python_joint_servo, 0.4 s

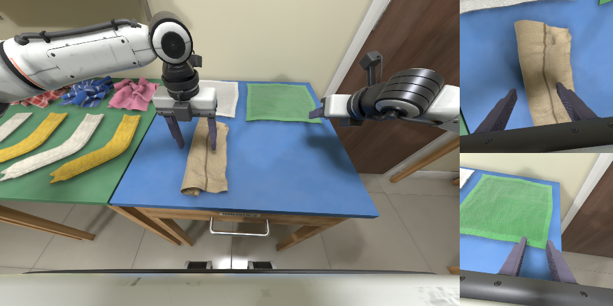R joints 80 67 -79 121 -131 70 62, 562 -296 852, 70 -3 -71, -4 -100 0, 41. L joints 96 28 -88 99 96 -94 67, 449 95 835, 0 0 -100, -6 -100 0, 84. Torso joints 215. Base. Head 0 52. Camera 145 0 1178, 62 0 -78, 0 -100 0
right.servo_j([1.390, 1.167, -1.374, 2.115, -2.289, 1.217, 1.087])
right.gripper.move(0.041)
left.servo_j([1.673, 0.497, -1.530, 1.721, 1.675, -1.641, 1.172])
left.gripper.move(0.084)
torso.move(0.215)
base.move(0.000, 0.000, 0.000)
head.move(0.001, 0.901)

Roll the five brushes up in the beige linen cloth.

left.servo_j([1.645, 0.495, -1.546, 1.726, 1.646, -1.621, 1.169])
head.move(0.004, 0.901)
